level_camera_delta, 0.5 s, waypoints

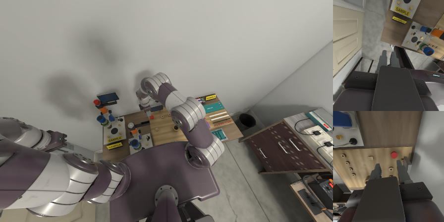R -147 758 446, 1 100 -1, -41 1 91, 46. L -436 510 109, 0 100 1, 91 0 41, 13. Base. Camera 926, 0 86 52, 100 0 0

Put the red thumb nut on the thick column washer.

R515602535500429501500 L500500500500500500500 B500500500
